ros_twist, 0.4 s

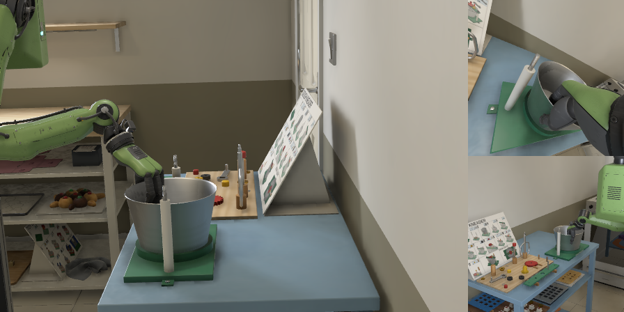R 387 -338 97, 1 0 -100, 77 -64 1, 0, tips 17 43 124, 20 57 125, 6 55 124, -12 53 121. Base. Camera 445 -1845 571, 9 97 -24, 99 -10 -3

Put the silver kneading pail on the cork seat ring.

twist: {linear: {x: 0.000, y: 0.000, z: 0.000}, angular: {x: 0.00, y: 0.00, z: 0.00}}
gripper: {position: 0.014}
thumb: {thumb_x: -0.002, thumb_y: -0.031, thumb_z: 0.001}
index: {index_x: 0.000, index_y: 0.028, index_z: 0.002}
middle: {middle_x: -0.001, middle_y: 0.028, middle_z: 0.003}
ring: {ring_x: 0.000, ring_y: 0.024, ring_z: 0.001}
cmd_vel: {linear: {x: 0.000, y: 0.000}, angular: {z: 0.000}}
